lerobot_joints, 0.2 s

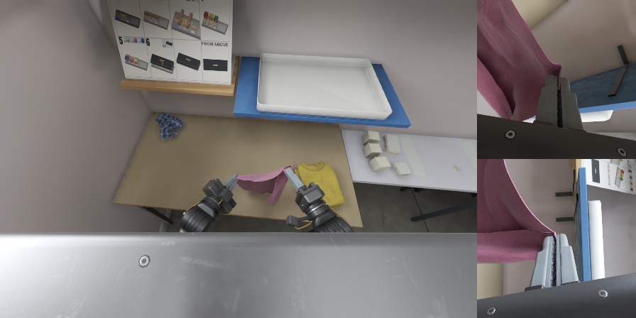R joints -26 33 -34 132 19 -8 89, 372 -163 1088, 90 43 -7, -1 17 99, 3. L joints 3 25 -74 118 40 -26 -35, 386 12 1010, 80 -53 -29, 58 54 60, 2. Torso joints 941. Base. Head 0 60. Camera 117 0 1620, 50 0 -87, 0 -100 0
{"right_j1.pos": -26.0, "right_j2.pos": 32.9, "right_j3.pos": -34.2, "right_j4.pos": 131.8, "right_j5.pos": 18.8, "right_j6.pos": -8.4, "right_j7.pos": 89.2, "right_grip.pos": 2, "left_j1.pos": 2.8, "left_j2.pos": 24.8, "left_j3.pos": -73.8, "left_j4.pos": 117.6, "left_j5.pos": 40.3, "left_j6.pos": -26.5, "left_j7.pos": -34.6, "left_grip.pos": 2, "t1.pos": 941.0, "forward.pos": 0.0, "left.pos": 0.0, "turn_left.pos": 0.0, "pan.pos": 0.1, "tilt.pos": 60.0}

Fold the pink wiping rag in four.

{"right_j1.pos": -26.4, "right_j2.pos": 37.1, "right_j3.pos": -34.0, "right_j4.pos": 132.2, "right_j5.pos": 16.8, "right_j6.pos": -10.7, "right_j7.pos": 97.5, "right_grip.pos": 5, "left_j1.pos": 3.2, "left_j2.pos": 26.1, "left_j3.pos": -74.7, "left_j4.pos": 123.9, "left_j5.pos": 42.9, "left_j6.pos": -33.9, "left_j7.pos": -42.8, "left_grip.pos": 0, "t1.pos": 941.0, "forward.pos": -0.1, "left.pos": 0.0, "turn_left.pos": 0.0, "pan.pos": 0.1, "tilt.pos": 60.0}
